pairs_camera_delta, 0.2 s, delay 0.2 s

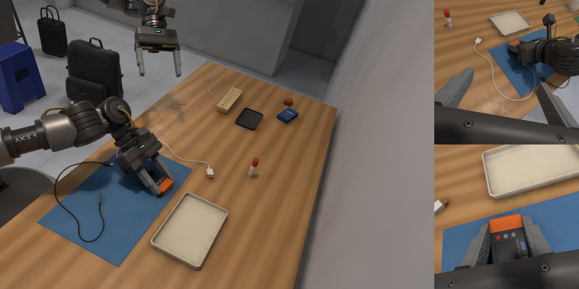R -139 98 795, 55 81 21, -46 51 -73, 44. L -156 -202 866, 15 97 -16, -90 7 -44, 91. Camera 1425, 18 -75 -64

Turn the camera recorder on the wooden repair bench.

R: position x=+0 y=-1 z=+1 grip=-14 | L: position x=+1 y=+4 z=-2 rotation rx=+0.4 ry=-0.6 rz=-0.3
